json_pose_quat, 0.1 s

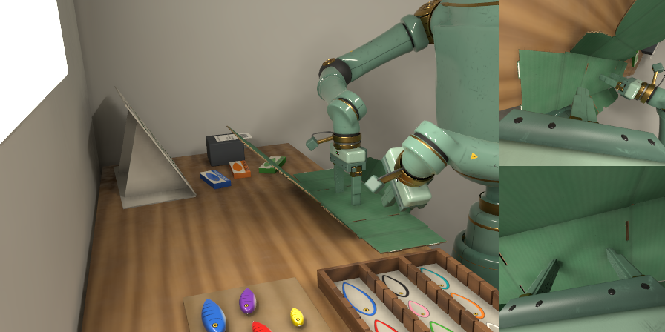R 434 -31 15, 1 0 -100, -1 -100 0, 90. L 450 204 80, -2 -72 -70, -2 -69 72, 0. Base. Camera 945 1111 466, -22 -93 -28, -97 25 -7
{"right": {"position": [0.434, -0.031, 0.015], "rotation": [0.000, 1.000, -0.007, 0.006], "gripper": 0.090}, "left": {"position": [0.450, 0.204, 0.080], "rotation": [0.390, 0.921, -0.013, -0.007], "gripper": 0.000}, "base": [0.000, 0.000, 0.000]}

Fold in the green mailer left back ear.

{"right": {"position": [0.432, -0.032, 0.008], "rotation": [0.004, 1.000, -0.005, 0.003]}, "left": {"position": [0.482, 0.210, 0.076], "rotation": [0.410, 0.912, -0.013, -0.008]}}
